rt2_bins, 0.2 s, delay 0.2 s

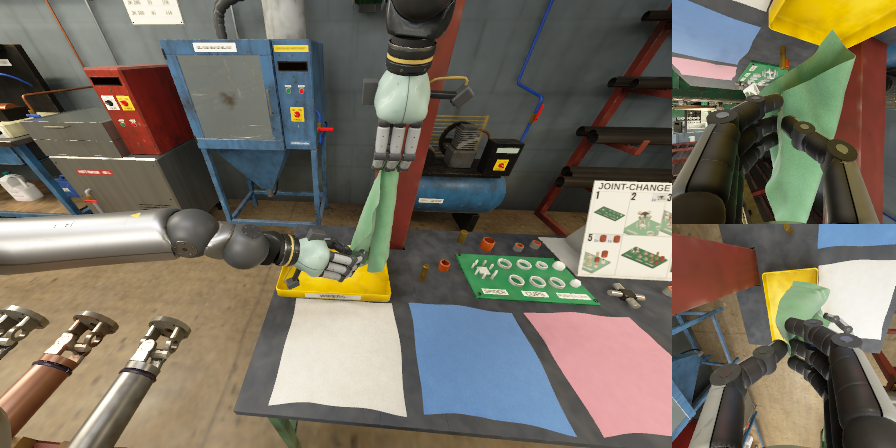R 552 -48 402, 24 1 -97, -97 -2 -24, 0, tips 0 -5 142, 23 10 147, 0 11 146, -23 10 147. L 501 8 193, 43 -77 -47, 88 46 5, 0, tips 0 6 143, 23 -10 147, 0 -10 144, -23 -10 147. Base. Head 6 37. Camera 141 10 561, 79 8 -61, 10 -100 0

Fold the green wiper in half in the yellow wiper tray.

0 124 124 122 127 133 128 255 128 128 128 128 128 128 128 128 128 128 128 128 126 143 132 147 133 123 255 128 128 128 128 128 128 128 128 128 128 128 128 128 128 128 128 128
